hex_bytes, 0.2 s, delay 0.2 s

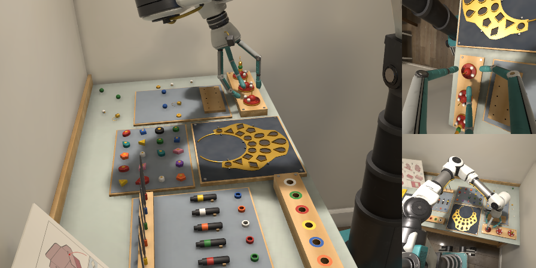R 111 589 1204, 36 93 -10, -88 38 30, 61, tips 0 -37 200, 32 18 200, -32 19 200. Base. Camera 658, -2 53 85, 100 4 0

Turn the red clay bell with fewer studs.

7EF7C781C69A81B804A58800800800800800800800800800800800800
